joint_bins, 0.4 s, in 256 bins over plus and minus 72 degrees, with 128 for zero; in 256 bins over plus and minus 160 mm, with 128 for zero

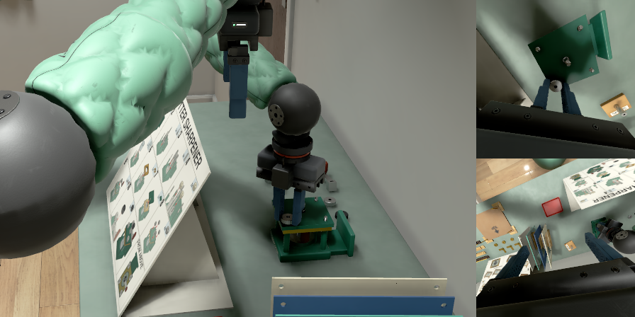R joints 100 37 -85 107 -79 98 -109, 722 -85 443, 0 0 -100, 0 100 0, 110. L joints 87 36 -105 91 86 -73 -67, 843 158 97, 0 1 -100, 84 -54 0, 24. Torso joints 742. Camera 647 -1041 845, 8 88 -46, 100 -7 2

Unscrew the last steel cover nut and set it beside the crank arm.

128 128 128 128 128 128 128 255 127 128 129 128 127 128 212 35 129
